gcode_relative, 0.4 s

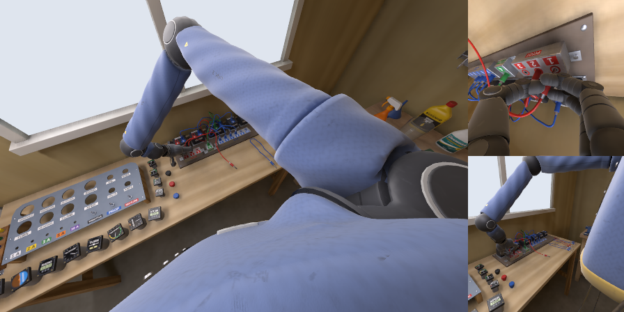R 751 22 80, 43 -44 -79, 41 87 -26, 0, tips 0 -13 159, 15 0 158, -15 13 161. Base. Head -24 57. Camera 124 -30 868, 50 -22 -84, -40 -92 0

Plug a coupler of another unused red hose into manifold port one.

G91 G1 X-7.7 Y6.8 Z-1.2
M100 (thumb) 0.0 -2.0 1.1
M100 (index) 0.0 1.3 -0.4
M100 (middle) 0.0 2.6 1.6
